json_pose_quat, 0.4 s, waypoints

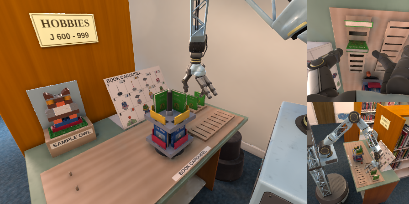R 591 -356 138, 0 1 -100, -99 12 0, 87, tips 0 -57 176, 30 125 156, 0 54 178, -30 125 157. Camera 182 450 499, 62 -66 -43, -74 -67 -5
{"arm": {"position": [0.591, -0.356, 0.138], "rotation": [0.002, -0.663, 0.749, 0.003], "gripper": 0.087, "thumb": [0.000, -0.057, 0.176], "index": [0.030, 0.125, 0.156], "middle": [0.000, 0.054, 0.178], "ring": [-0.030, 0.125, 0.157]}}

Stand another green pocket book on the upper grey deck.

{"arm": {"position": [0.593, -0.358, 0.114], "gripper": 0.076, "thumb": [0.000, -0.050, 0.176], "index": [0.030, 0.125, 0.157], "middle": [0.000, 0.047, 0.178]}}
